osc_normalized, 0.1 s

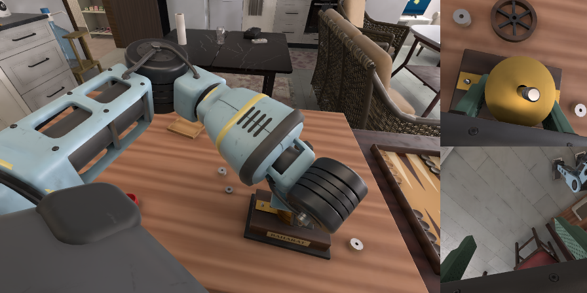R 14 -527 1052, 0 0 -100, 0 100 0, 110. L 489 92 890, 47 19 -86, 40 -92 1, 63. Base. Head 40 42. Camera 188 53 1291, 57 47 -67, 64 -77 0

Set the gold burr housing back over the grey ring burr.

[0.000, 0.000, 0.000, 0.000, 0.000, 0.000, -1.00, 0.000, 0.000, 0.000, 0.000, 0.000, 0.000, -0.38, 0.000, 0.000, 0.000, 0.000, 0.000]
